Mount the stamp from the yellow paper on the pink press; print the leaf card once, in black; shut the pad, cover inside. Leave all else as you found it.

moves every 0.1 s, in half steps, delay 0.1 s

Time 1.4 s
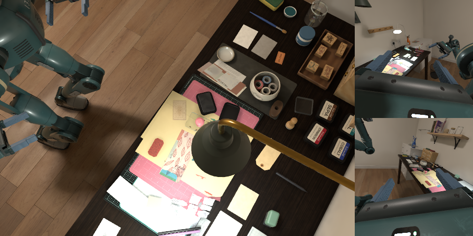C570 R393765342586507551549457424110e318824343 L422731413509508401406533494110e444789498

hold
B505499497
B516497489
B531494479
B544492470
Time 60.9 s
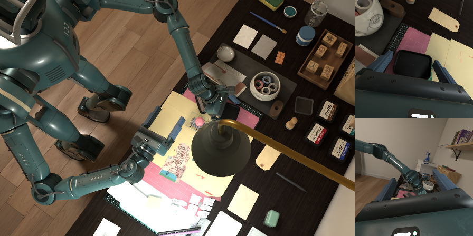C570 R500766355552489585573454449095e401798298 L559825374563574476465500406106e494767453

hold
hold
hold
hold
L500500500500500500496
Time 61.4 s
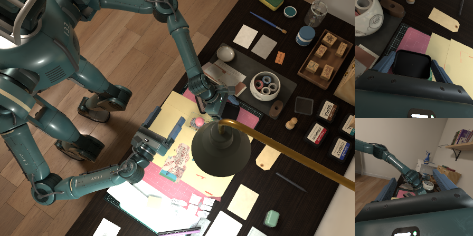C570 R500766355552489585573455449095e401798298 L559825374563574476465500406092e494767453

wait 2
R499500502500500497514 L498464499498500503500
R497500500497502495500 L492430497497500508500
R494500501495502493500 L482432494491502518500
R496502499495502493500 L473460489486504527500
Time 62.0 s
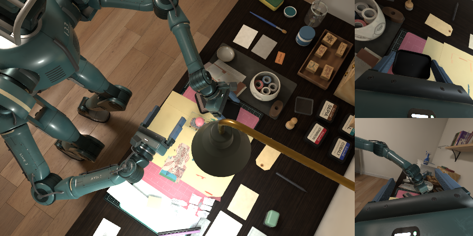C570 R499766355553489584571452449109e401798298 L558816374560576475465496406092e494764455

R497502500497502495500 L470476487482504532500
R497502500497502495500 L469478488481502534500
R494500501497500495500 L469480488481502534500
R494500501495500493500 L467482487482504532500
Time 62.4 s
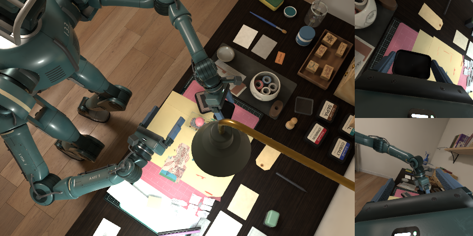C570 R498766355553489584569447450109e399799298 L552810371540584463466476409092e495762457

R494500501495502493500 L467482487483504535500
R496500499495502493500 L467482487483504535500
R496500499496502492500 L468480485482504532500
R494502501495502491500 L467478487482502532500
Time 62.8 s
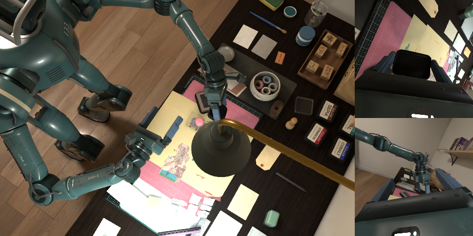C570 R497766355554490584565442451109e398799297 L544806368517585451472456414092e495763458

R496502502493502492500 L467478487481502534500
R496500502495502493500 L467478487481504534500
R494500501496502492500 L467478487482504532500
R496500499496502492500 L467478487483504535500
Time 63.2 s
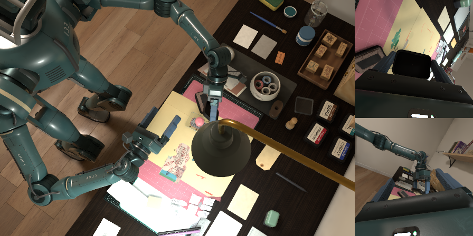C570 R496766355554490583561437452109e397800298 L537801365496579439483440422092e494765458

R496500499495502493500 L469478488483504535500
R494500501493502492500 L469476488481504534500
R494500501493502492500 L469474488482502532500
R494500501496502492500 L470474489482502532500
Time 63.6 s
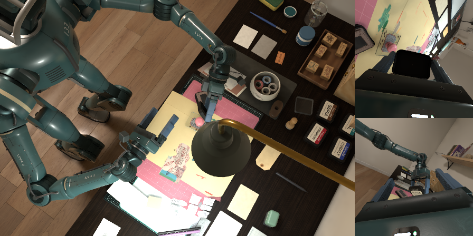C570 R495766355555490583556431454109e396801297 L530796363476567430499427431092e494768456

R496500499496502492500 L469472488481504534500
R494502501495502493500 L469474488481504534500
R499502502495500493500 L470474489482504532500
R503504502497500495500 L470474489484504533500
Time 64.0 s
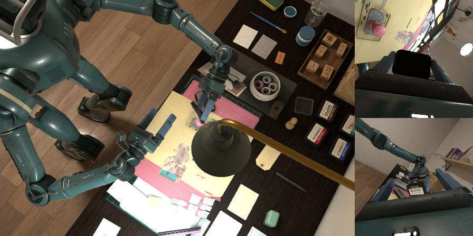C570 R494766355556490582552427456109e395802298 L524790360460549423516421441092e493772455

R508504503 L473472489481502534500
R508504506500502497500 L470472489481502534500
R508504506498502496500 L472470491481504534500
R509506505497500498500 L470472489482504532500
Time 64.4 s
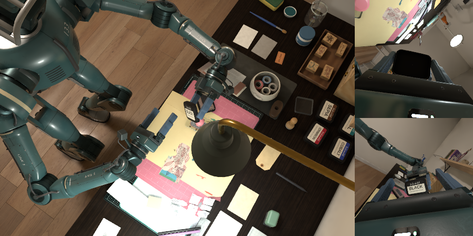C570 R496767356556489582549425456109e396802299 L518784358449527418535420451092e492777454

R510506503497500498500 L463474486486502524500
R509504505 L457474484490502515500
L470482489495502509500
hold
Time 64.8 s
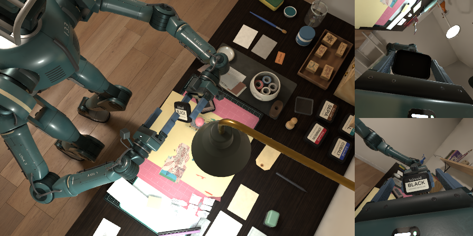C570 R497768357556489582548423458109e398803300 L510778355444511418547422458092e491783454

R500500500
hold
hold
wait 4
R514506508498500499500
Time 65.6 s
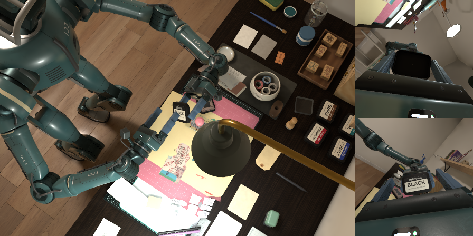C570 R497768357556489582548423458109e398803300 L510778355444510418548423458092e491783455

R529514515
R533514516
R526512513
R523510510
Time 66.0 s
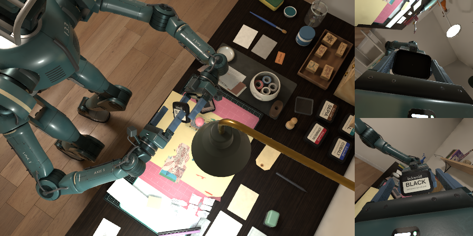C570 R503770360556490582547423458109e402803302 L510778355444510418548423458092e491783455

R521510509
R515504507
hold
hold
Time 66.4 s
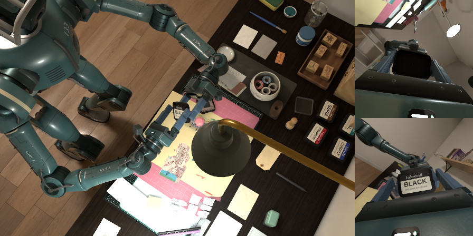C570 R506772361556490582547423458109e405804305 L510778355444510418548423458092e491783455

hold
R500502500499500502476
hold
R500500500500500500500
hold
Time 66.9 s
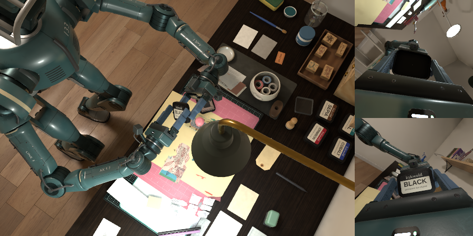C570 R506772361556490582548423458094e406803305 L510778355444510418548423458092e491783455

hold
hold
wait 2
L500500500500500500516
hold
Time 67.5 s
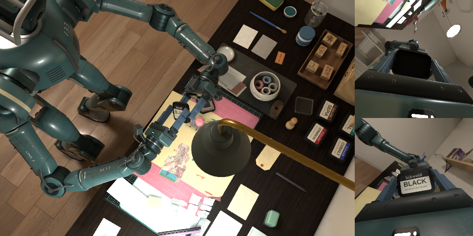C570 R506772361556490582548423458092e406803305 L510779355444511418547423458093e491783455

hold
hold
R492498497502502501500 L508506509501500496500
R478494493502504504500 L527514524500502490500
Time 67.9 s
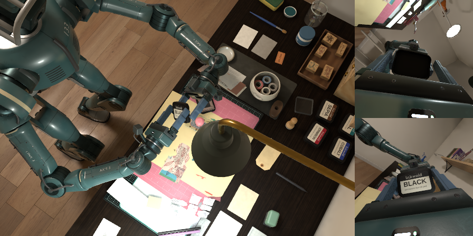C570 R506772361556490582548423458092e406803305 L510779355444511418547423457108e491783455

R475498493501508508500 L530518539500504480500
R484508500503512515500 L515518545501504470500
R499518512504514521500 L501516547503506464500
R508524516503516525500 L497516549502506461500
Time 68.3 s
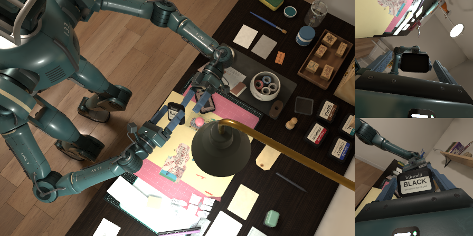C570 R502773361562494578551428453092e400802301 L514782363445521419532416456108e491781458

R513526515503518525500 L499514547502508461500
R513528515503520525500 L499514547503508464500
R513526515503520522500e509432466 L500512546502506466500
R510524516503518522500e513438474 L501512544502506466500
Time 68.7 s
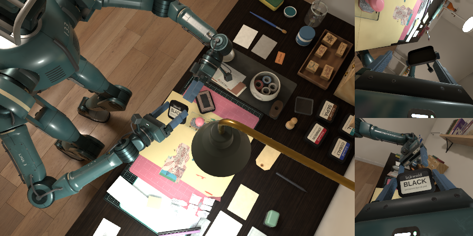C570 R505779365573505569557439444092e399795295 L514785373448537423505412453108e492779468

R508526516504514524500e513466490 L499512543502506466500
R509528517504516524500e517500508 L499512543502506466500
R511528519506518525500e517532524 L501514547503506464500
R512530517505520527500e520544533 L500514548503508464500
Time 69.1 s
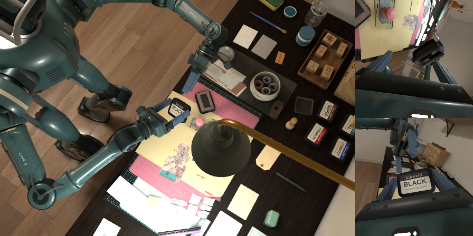C570 R507784368578515561559449437092e402787292 L514788381456549425484413453108e491778478

R513530515505520527500e521540534 L500512548503508464500
R512530517503520525500e524532534 L501512547501508463500
R510530516503520525500e527528534 L501512547501506463500
R510530516503520525500e527522534 L503512548501506463500
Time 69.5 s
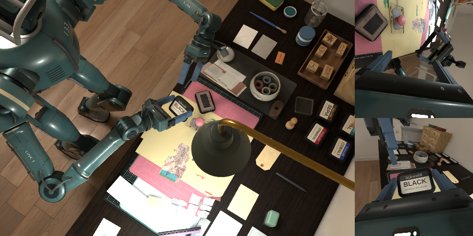C570 R510791372582530549557464426092e407795299 L514791393468562428455424454108e488776488

R509530517506520525500e530516533 L503510548501506463500
R509530517506520525500 L503510548504508462500
R508532519503520525500 L501512547504508462500
R508530519503518525500 L504510547501506463500
